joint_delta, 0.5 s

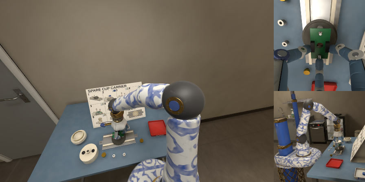R joints 12 18 50 120 -18 49 73, 378 194 79, 0 0 -100, 90 -43 0, 33, tips 0 -27 146, 24 16 146, -15 9 143. Torso joints 491. Base. Camera 26 139 679, 79 -11 -60, -14 -99 0

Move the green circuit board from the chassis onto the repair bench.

R443496532438513570566484t500509497i492488496m502499499 T499 B500500500
